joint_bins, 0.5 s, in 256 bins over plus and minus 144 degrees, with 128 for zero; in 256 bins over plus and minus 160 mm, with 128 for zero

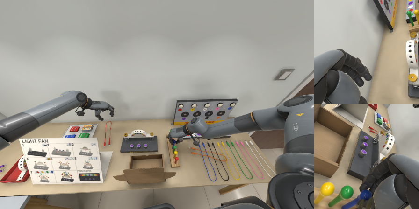R joints 70 73 -119 103 -13 11 76, 462 -188 130, 0 0 -100, 38 92 0, 12, tips 17 32 123, 25 61 124, 6 60 124, -13 40 64. L joints 56 66 -60 90 102 -50 -32, 634 231 271, -1 0 -100, -52 85 0, 44, tips 17 -17 123, 26 -77 125, 6 -77 125, -13 -40 67. Torso joints 820. Base. Camera 133 -14 782, 73 -13 -67, -17 -99 0

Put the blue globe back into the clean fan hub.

137 131 122 132 126 129 133 1 127 124 131 128 129 129 128 130 129 128 128 125 128 128 128 128 128 128 128 117 128 128 128 128 128 128 128 128 128 128 128 128 128 128 128 128
